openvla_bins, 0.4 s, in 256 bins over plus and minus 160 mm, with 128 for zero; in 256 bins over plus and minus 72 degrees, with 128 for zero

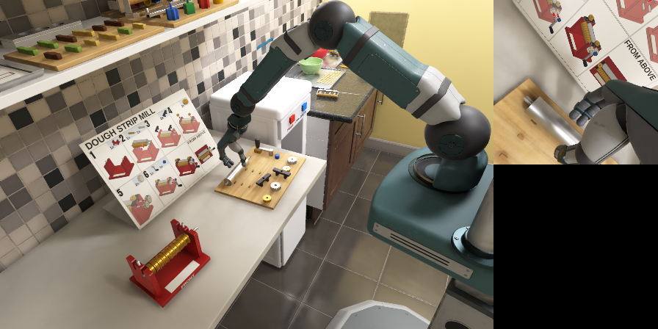R -36 -4 1136, 36 80 47, -82 2 58, 43, tips 15 18 124, 21 76 125, 4 75 126. Base. Camera 1585, -8 -80 -59

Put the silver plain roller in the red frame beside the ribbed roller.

129 144 139 128 128 128 84 128 129 128 128 127 128 128 127 128 128 128 128
